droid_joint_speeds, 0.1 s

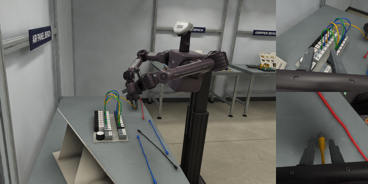R joints 87 56 -118 110 -68 1 94, 344 -250 25, -23 4 -97, -72 67 20, 29. L joints 13 113 -27 110 -4 47 -96, 498 310 346, 44 -76 -47, -87 -50 0, 33. Torso joints 773. Base. Camera 678 1581 742, -18 -94 -30, -98 17 5

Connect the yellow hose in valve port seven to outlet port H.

[0.00, 0.00, 0.00, 0.00, 0.00, 0.00, 0.00, 1.00, 0.00, 0.00, 0.00, 0.00, 0.00, 0.00, 0.00, 0.70, 0.000, 0.000, 0.000, 0.00]
